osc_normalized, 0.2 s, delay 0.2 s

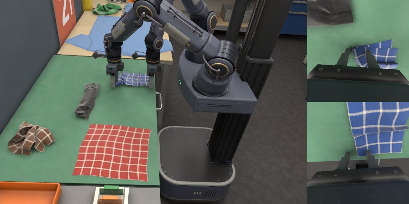R 316 -7 758, 0 6 -100, 0 -100 -6, 45. L 500 2 757, 0 4 -100, -14 -99 -4, 45. Base. Camera 367 1029 1443, -6 -79 -61, -100 1 7

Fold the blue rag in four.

[-0.002, 0.001, -0.010, 0.000, 0.000, 0.000, 0.18, -0.002, 0.001, -0.004, 0.000, 0.000, 0.000, 0.18, 0.000, 0.000, 0.000]
